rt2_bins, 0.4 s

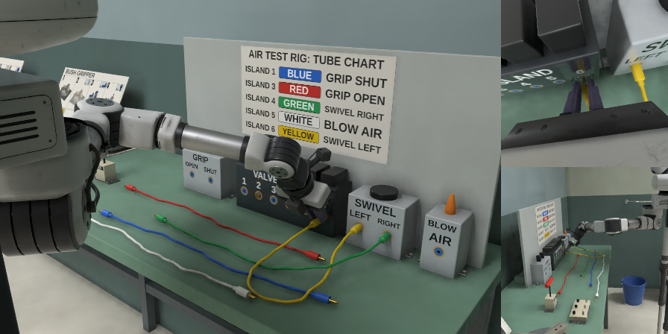R 843 7 59, 63 5 -78, 7 -100 -1, 14. Base. Camera 16 -583 521, 68 66 -33, 69 -72 -1

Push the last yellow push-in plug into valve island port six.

0 135 128 128 128 128 128 254 128 128 128
